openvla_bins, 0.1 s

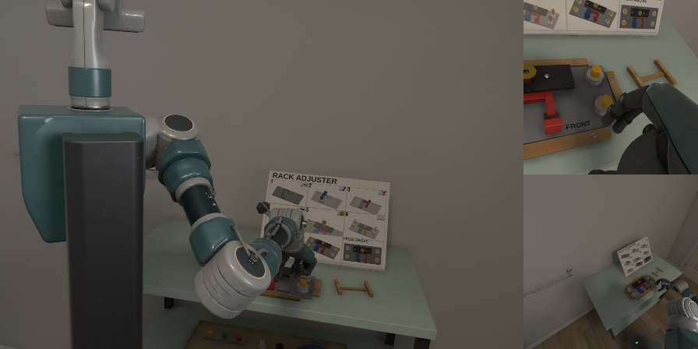R 67 266 1173, -30 86 41, 74 -6 67, 50, tips 15 14 125, 25 79 127, 6 78 126, -10 40 66, -22 40 59. Base. Camera 1478, 7 -97 -23

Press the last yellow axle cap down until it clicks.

116 130 113 134 116 142 159 128 128 128 128 128 128 128 128 128 128 128 128 128 128 128 128 128 128
